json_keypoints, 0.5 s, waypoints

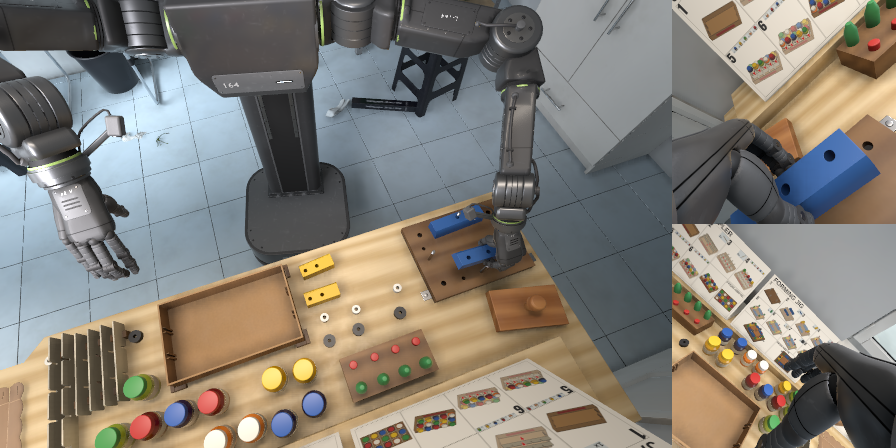R 521 -179 362, 0 0 -100, 97 26 0, 81, tips 13 -10 103, 18 89 104, 3 90 105, -11 90 102, -24 88 86. L 502 490 72, -13 -4 -99, -96 -24 14, 31, tips 11 -1 104, 20 -44 105, 5 -45 105, -8 -36 47, -18 -35 43. Base. Camera 759 122 845, -44 3 -90, 8 100 -1
{"right": {"points": [521.8, -178.6, 482.0, 472.9, -191.9, 362.2, 570.0, -165.5, 361.8], "thumb": [12.5, -10.4, 103.3], "index": [17.7, 89.1, 104.2], "middle": [3.3, 89.7, 105.3], "ring": [-10.5, 90.0, 102.2], "little": [-23.6, 87.9, 85.7]}, "left": {"points": [518.0, 494.1, 190.4, 477.5, 483.3, 75.1, 526.4, 495.7, 68.0], "thumb": [11.1, -0.7, 104.4], "index": [20.3, -43.8, 105.2], "middle": [5.1, -44.7, 105.2], "ring": [-8.1, -35.7, 47.3], "little": [-18.2, -34.7, 43.0]}, "base": [0.0, 0.0, 0.000]}

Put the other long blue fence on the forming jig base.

{"right": {"points": [521.7, -179.5, 481.9, 472.8, -192.7, 362.1, 569.8, -166.3, 361.8], "thumb": [12.5, -10.3, 103.3], "index": [17.8, 89.0, 104.3], "middle": [3.3, 89.6, 105.3], "ring": [-10.6, 89.9, 102.2]}, "left": {"points": [517.1, 508.0, 184.4, 483.5, 499.1, 68.1, 518.7, 508.1, 63.0], "thumb": [13.5, -20.6, 104.2], "index": [18.0, -34.4, 101.2], "middle": [4.3, -37.3, 100.7], "ring": [-8.2, -35.0, 47.8], "little": [-17.7, -33.8, 44.0]}, "base": [0.1, 0.0, 0.000]}
